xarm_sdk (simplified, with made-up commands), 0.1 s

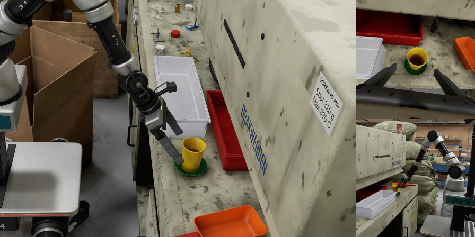R 582 -144 92, 57 -6 -82, -10 -100 0, 128. Camera 331 -1242 1033, 17 78 -60, 99 -12 12
arm.set_servo_cartesian([581.5, -144.4, 91.6, 179.9, -35.3, -5.7])
arm.set_gripper_position(850)

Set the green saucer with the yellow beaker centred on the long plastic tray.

arm.set_servo_cartesian([611.6, -148.0, 46.7, 179.8, -35.4, -5.6])
